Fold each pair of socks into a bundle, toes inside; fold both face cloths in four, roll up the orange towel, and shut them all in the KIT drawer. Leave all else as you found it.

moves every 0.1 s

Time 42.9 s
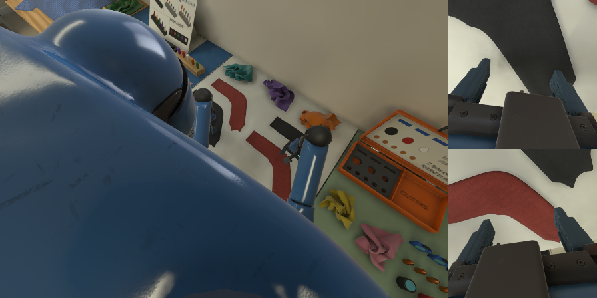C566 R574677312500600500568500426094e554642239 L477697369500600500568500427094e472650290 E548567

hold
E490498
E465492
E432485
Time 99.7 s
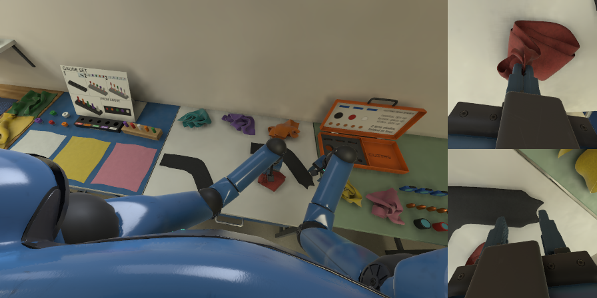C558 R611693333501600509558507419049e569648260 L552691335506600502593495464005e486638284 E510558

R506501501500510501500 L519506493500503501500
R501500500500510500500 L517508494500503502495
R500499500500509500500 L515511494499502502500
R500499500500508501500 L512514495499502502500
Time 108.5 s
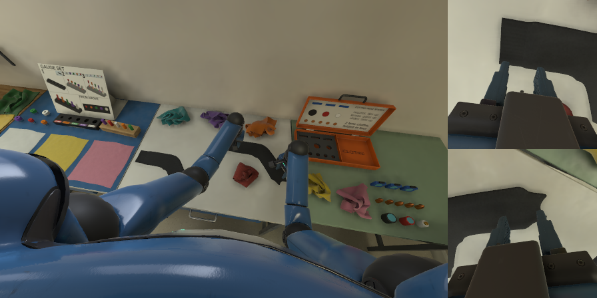C558 R572699338501600501542501409043e558649259 L512697381502599512598500481040e474634302 E510558

R497507499499500501500 L497514522500498500500
R498506499 L498510515
R499503500499500500500 L499506508
R499501500 L499502504
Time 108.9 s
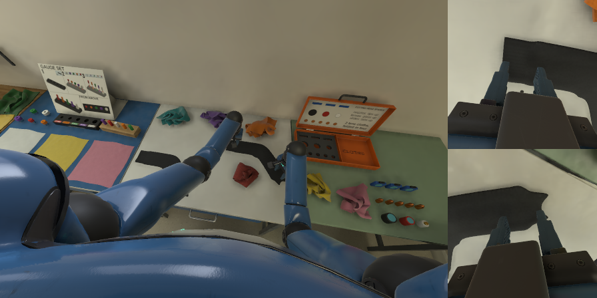C558 R571701338500600500543500409043e558649259 L511702387502599512599500483040e475628309 E510558

hold
hold
L500500499
R500500500
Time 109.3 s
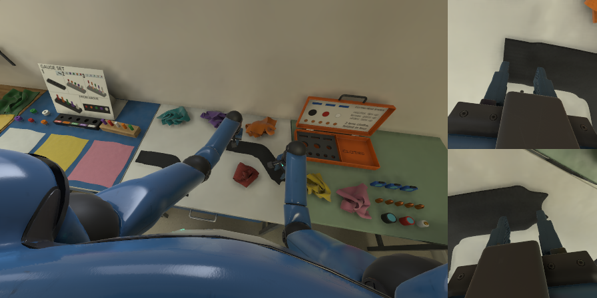C558 R571701338500600500543500409043e558649260 L511701387502599512599500483040e476628309 E510558

R500503500 L500503500
R500506499 L500506500
R500509499 L499508500
R500510499 L499509501
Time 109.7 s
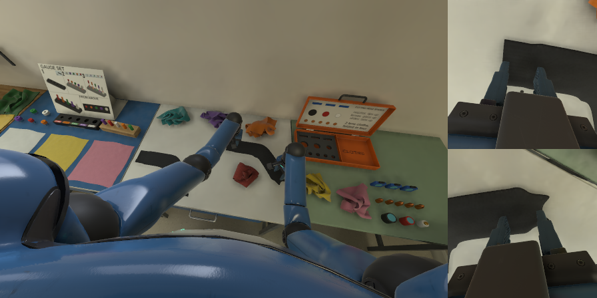C558 R571705338500600500543500409043e558649259 L511704387502599512599500483040e476627310 E510558

R500511499 L499511500
R500511499 L499511500
R500509500 L500509500
R500507500 L500506500
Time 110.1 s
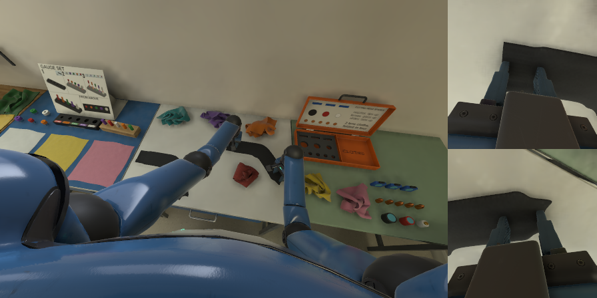C558 R571709338500600500543500409043e558649259 L511709387502599512599500483040e476625312 E510558

R500504500 L500503500
R500501500500500500497
hold
hold
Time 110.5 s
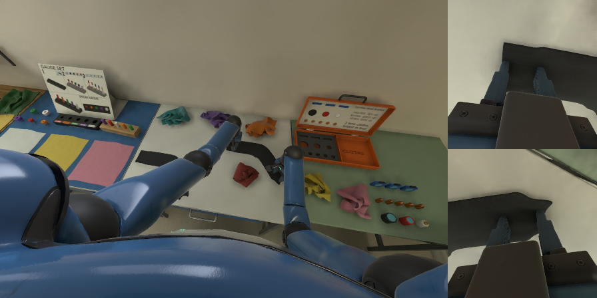C558 R571710338500600500543500409043e558649259 L511709388502599512598500483040e477625312 E510558

R500501500500500500509
hold
R500501499
hold
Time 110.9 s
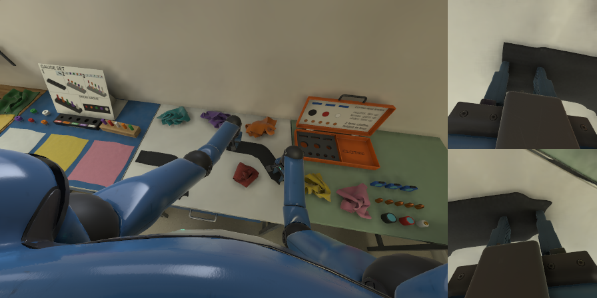C558 R571710338500600500543500409042e558649259 L511709388502599512598500483040e477625312 E510558

hold
R500501501500500500493 L501501500500499500495
R499501502500500500490 L502501500500499500490
R499501503499500500490 L503502499
R498501504499500500490 L504501499500500500490
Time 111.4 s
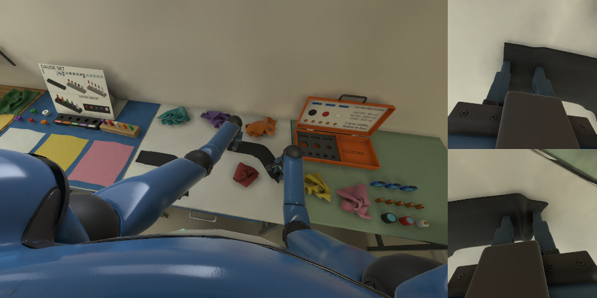C558 R571710339500600500542500409032e558649260 L512709387502599512599500484031e477624313 E510558

R498501504500500500490 L504501499500500500490
R498501504500500500490 L504501500500500500490
R498501504500500500490 L504501500500500500490
R498501503 L505501499500500500490
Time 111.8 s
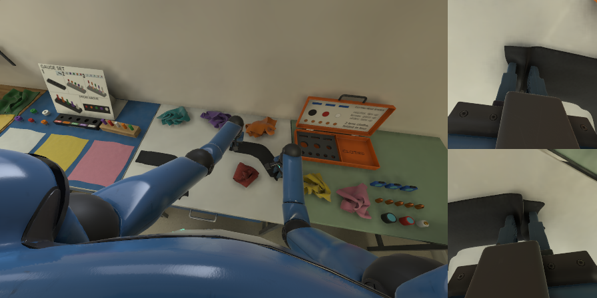C558 R570710341500600500542500409022e558648262 L514709387502599512599501484016e478623313 E510558

R498501503500500500490 L505501499500500499490
R498501504500500500490 L504501499500500499492
R499501504500499500490 L503502499499500500495
R499501503 L503502499
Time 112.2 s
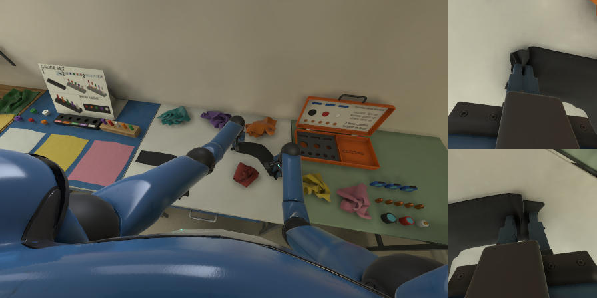C558 R570710342500600500543500410022e558648263 L515709387502599512599500484004e480622314 E510558

R499501502
hold
hold
R500501500499500500494
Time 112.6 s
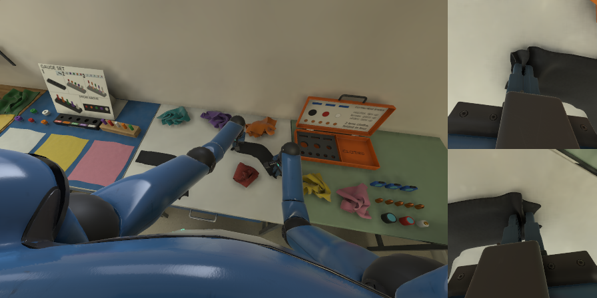C558 R570710343500600500543500410012e558648263 L515709387502599512599500484004e480622314 E510558

R500501500499500500494
R500501500500500500494
hold
hold
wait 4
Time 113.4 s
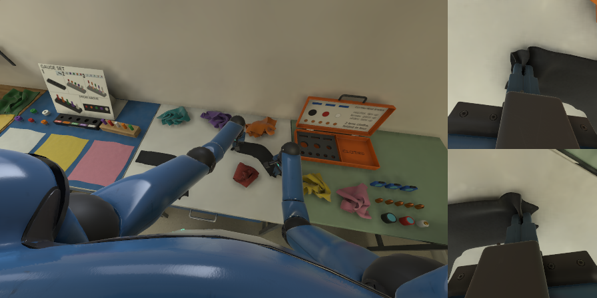C558 R570710343500600500543500410004e558648263 L515709387502599512599500484004e480622314 E510558

R501498501 L502498501501500500500
R502494502501500500500 L503495502
R504488503503500500500 L504488503502501500500
R504481504504500499500 L504481504503500499500
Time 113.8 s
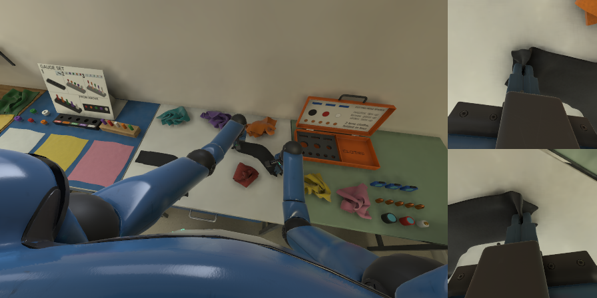C558 R570706343500600503543503410004e558648262 L517705387502599514599500483004e479623312 E510558

R504475504506500499500 L503476504503500499500
R503470504507500499500 L503471504504500499500
R501469503507500499500 L502469503505500499500
R499469501507500498500 L499469501505500499500
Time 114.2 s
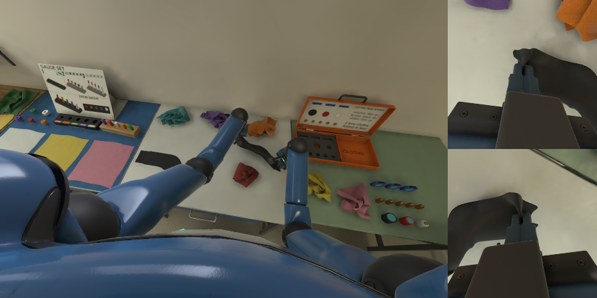C558 R572694345502599512543510410004e558649260 L518694389504598520599500483004e478628308 E510558

R494467498507500498500 L494468498505500499500
R488466495507500499500 L488466494504500500500
R482468491507500499500 L482467491504500500500
R479470489508500499500 L479470490505500499500
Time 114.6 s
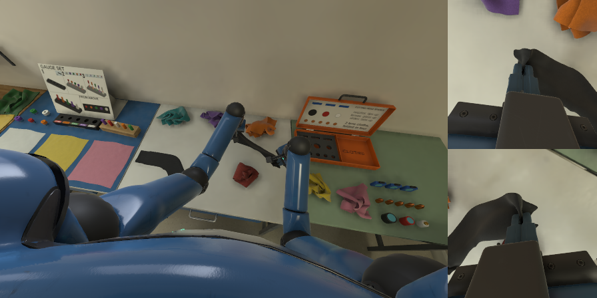C558 R565678342504597525543521412004e556650254 L512678386505596528599500483004e473635301 E510558

R477478489507500499500 L477478490505500499500
R477486490506500499500 L476486490504500500500
R476494491504500499500 L475494490502500500500
R475499491 L475499491
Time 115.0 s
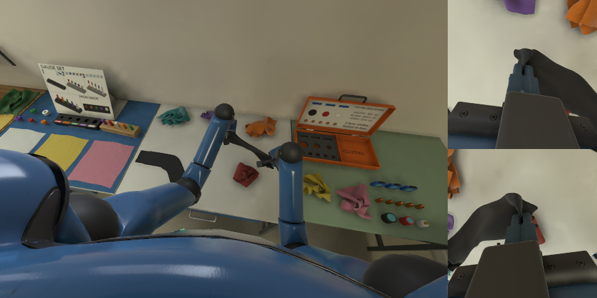C558 R555673338506594532544527414004e554651247 L501673382506594533599500483004e467641294 E510558

R473500491 L473501492
R471500491 L470500492
R468500491 L468500491501500500500
R467500491501500500500 L467500491
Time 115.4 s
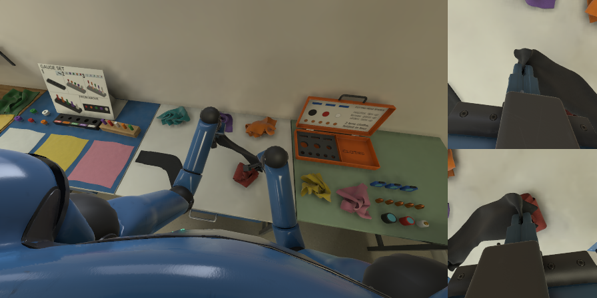C558 R542673334506594533544527414004e553652244 L488673378506594533599500483004e461644288 E510558

R466500491 L466500492
R467500492 L467500492
R471500494 L471500493
R476500496 L476500495
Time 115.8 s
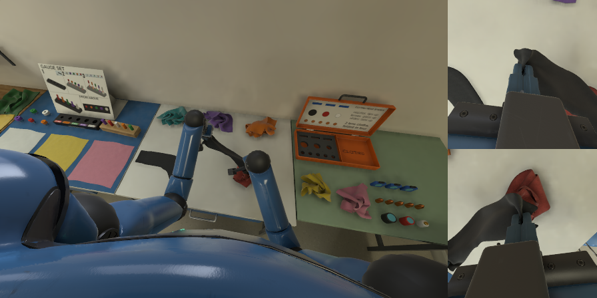C558 R528673331506594533544527414004e551652244 L474673375506594533599500483004e455647283 E510558

R483500497 L484500497
R490500498 L490500498
hold
hold
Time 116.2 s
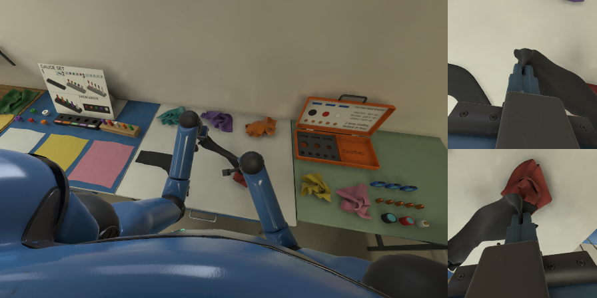C558 R524673330506594533544527414004e550652244 L470673374506594533599500483004e453648282 E510558

hold
hold
B500505500
B500513500
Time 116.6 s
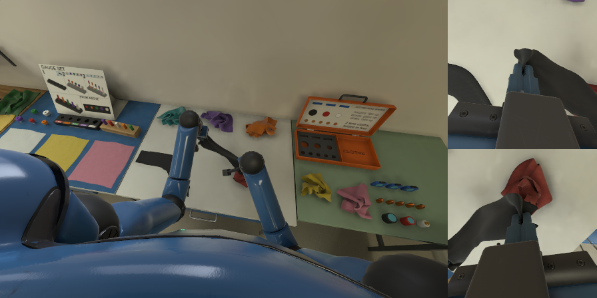C558 R524673330506594533544528414004e550652244 L470673374505594533599500483004e453648282 E510558

B500522500
B500531500
B500539501
B500545501
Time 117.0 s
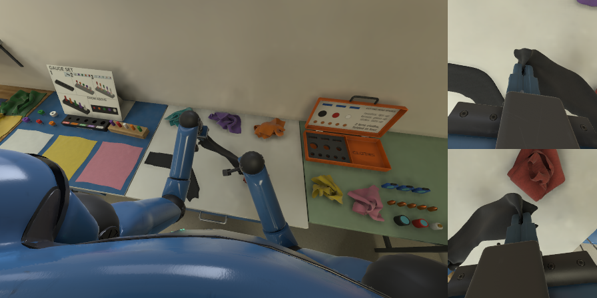C558 R524673330506594533544528414004e552652244 L470673374506594533599500483004e456648281 E510558

B500550500
B500553500
B500555500
B500555501
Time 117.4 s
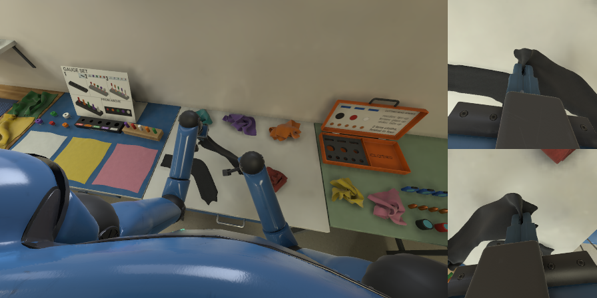C558 R524673330506594533544528414004e553652244 L470673374506594533599500483004e456648281 E510558

L499500500 B500554501
B500553500
B500549500
B500542501
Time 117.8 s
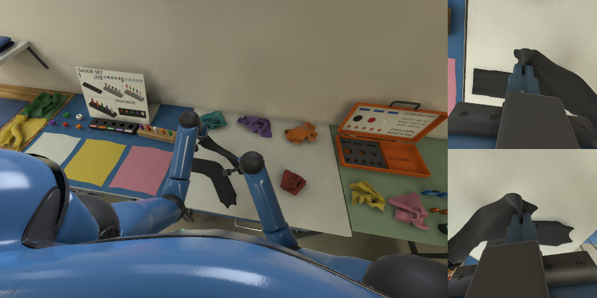C558 R525673330506594533544527414004e553652244 L471673374506594533599500483004e457648281 E510558

B500535500
B500528500
B500519500
B500510500
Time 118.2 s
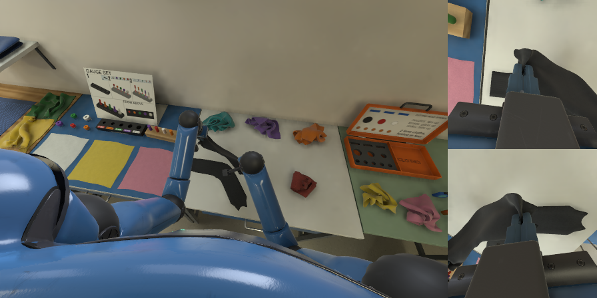C558 R525673330506594533544527414004e552652244 L471673374506594533599499483004e455648281 E510558

R502500499
hold
hold
hold
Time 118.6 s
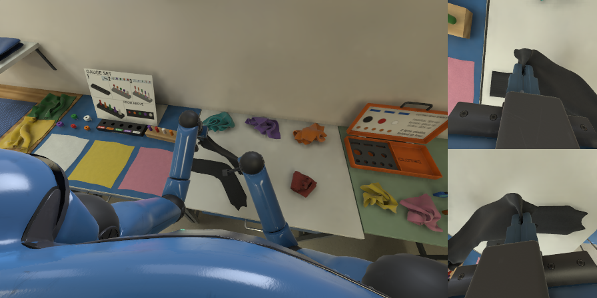C558 R524673330506594533544528414004e550652244 L470673374506594533599500483004e453648282 E510558

hold
hold
hold
hold
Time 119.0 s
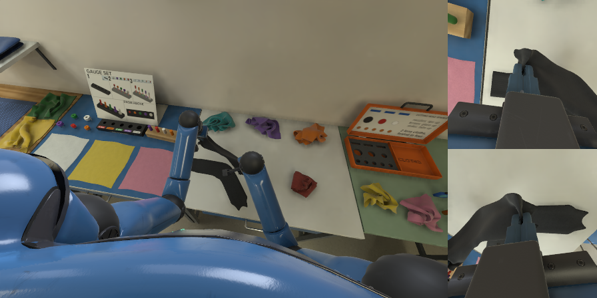C558 R524673330506594533544527414004e551652244 L470673374506594533599500483004e454648282 E510558

hold
R500501498 L500501498
R500504497499500500500 L500504497499500500500
R500508494498500500500 L500508494498500500500
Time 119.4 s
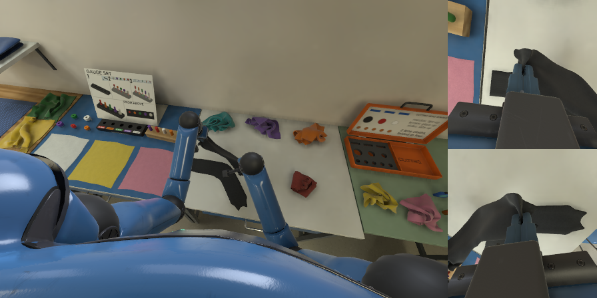C558 R524674329506594532544527414004e550652244 L470674373506594532599500483004e453648281 E510558

R500511492497500501500 L500511492497500501500
R499514489496500501500 L500514490496500501500
R499516488496500501500 L500516488496500501500
R499517488496500501500 L499518487496500501500
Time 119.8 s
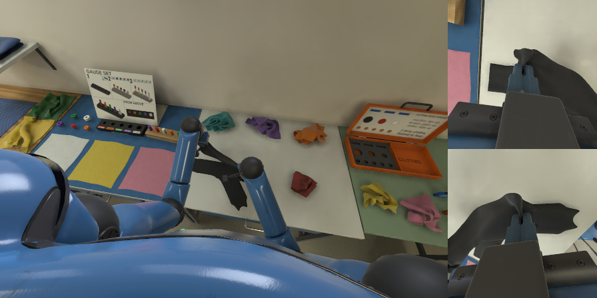C558 R524681324505596527543522413004e552652241 L470681368504596527599500483004e453649278 E510558

R498518487495500501500 L498518488495500501500
R497518488495500501500 L498517488495500501500
R498518489495500501500 L497518488495501501500
R497517490495500501500 L496518490495501501500
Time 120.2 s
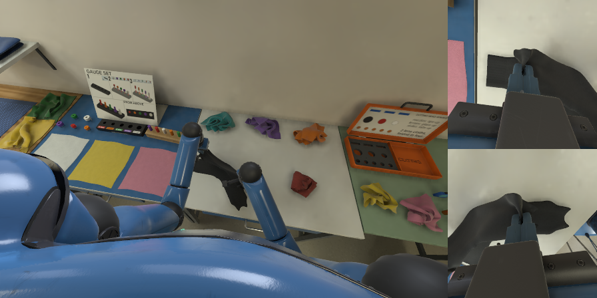C558 R523689319503598519543516411004e553652238 L469689363503598519598500482004e452649276 E510558

R494517490495500501500 L494517490494500501500
R492518490494500501500 L492517491494500501500
R491518491494500501500 L491518491495500501500
R491517491495500501500 L491518491495500501500
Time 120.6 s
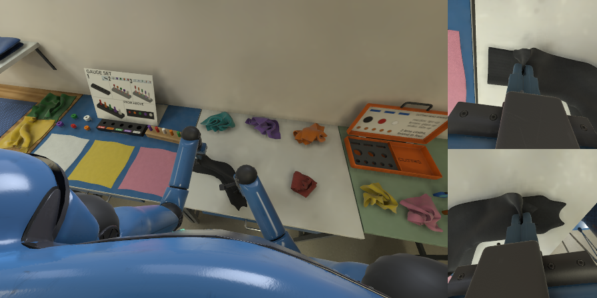C558 R519697315502599511543509410004e553652238 L466697359502599511598500483004e452650275 E510558

R492517491495500501500 L492517491495500501500
R492517491495500502500 L492517490495500501500
R493517491496500501500 L493517491496500501500
R495516493496500501500 L495516493496500500500
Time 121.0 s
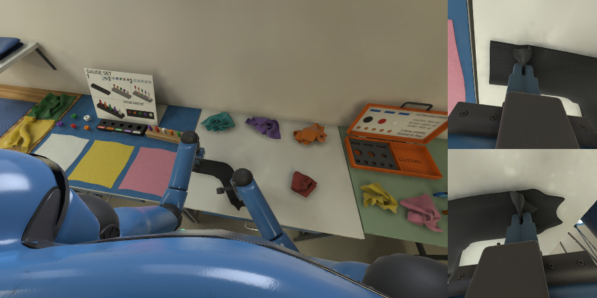C558 R516704311501600505543504410004e553652238 L463704356500600505598500482004e451650274 E510558

R496513495496500501500 L496514495496500500500
R498509498 L498509498
R499506499498500500500 L499505499499500501500
L500503499
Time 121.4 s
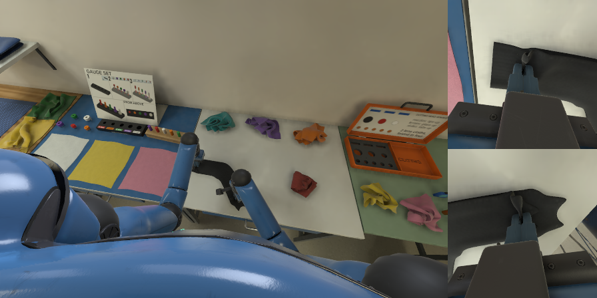C558 R515709310500600500542500409004e552652239 L462708354500600501598500483004e451650275 E510558

hold
hold
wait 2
R500501500 L500501500499500500500
R500501499500500500504 L499501500499500500504
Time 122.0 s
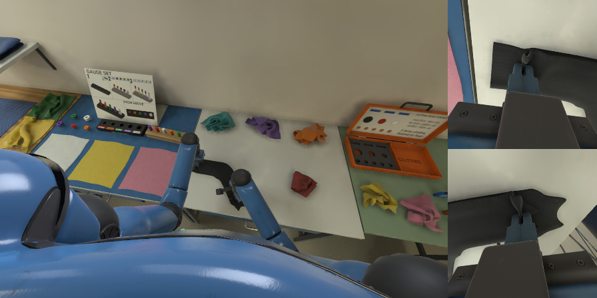C558 R515709310500600500543500409004e552652239 L462708355500600500598500483004e451650275 E510558

R501501499
R501501498500500500505 L498502500500500500505
R501501498
R501501498500500500511 L498501500500500500507
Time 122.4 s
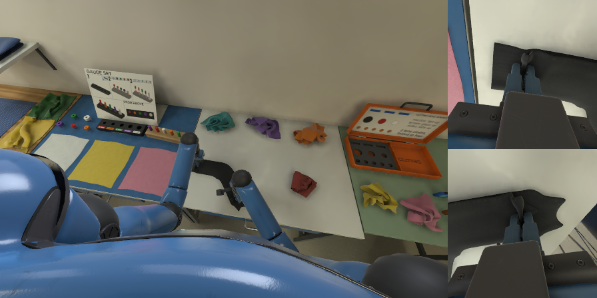C558 R515709310500600500542500409008e553652239 L461709355500600500598500483009e451650275 E510558

R501501498 L497501500
R501501497500500500508 L497501500500500500508
R501501497 L496501500
R501500497500500500508 L496501501500500500508
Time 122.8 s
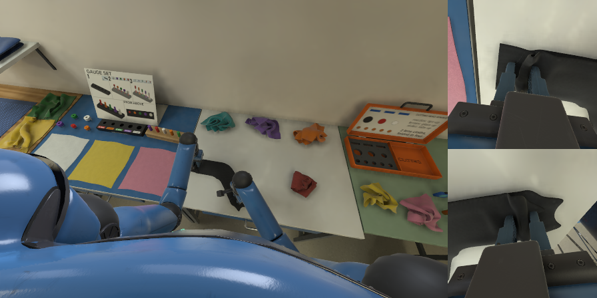C558 R516709308500600500542500409024e553652238 L460709355500600500598500483024e451650275 E510558

R502500496 L496501501
R502501496500500500507 L495501501500500500508
R502501496 L494501501
R502500496500500500505 L495501501500500500504
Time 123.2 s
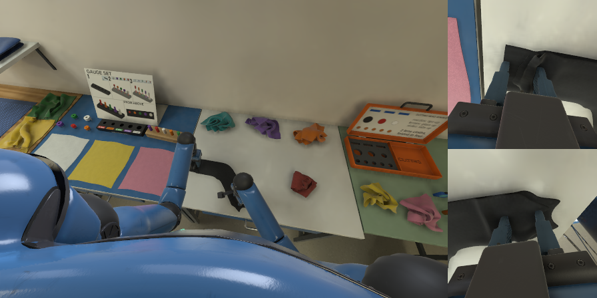C558 R517709307500600500542500409039e554652236 L458709355500600500598500483040e450650275 E510558

R502501496 L496501501
R501501497 L497501501
hold
hold
